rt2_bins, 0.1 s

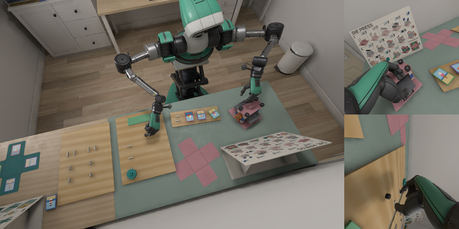R 564 -450 67, 10 -76 -65, 99 13 0, 18, tips 15 24 125, 15 69 126, 6 43 75, -10 40 66, -21 39 60. L 527 176 138, 0 -30 -95, -100 0 0, 33, tips 15 -23 124, 24 -71 125, 7 -71 125, -10 -40 66, -21 -39 60. Base. Camera 946 -351 1021, -43 7 -90, 24 97 -4

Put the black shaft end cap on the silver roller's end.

0 129 126 123 128 128 128 208 128 128 128 128 128 128 128 128 128 128 128 128 128 128 128 128 128 128 128 128 128 168 128 128 128 128 128 128 128 128 128 128 128 128 128 128 128 128 128 128
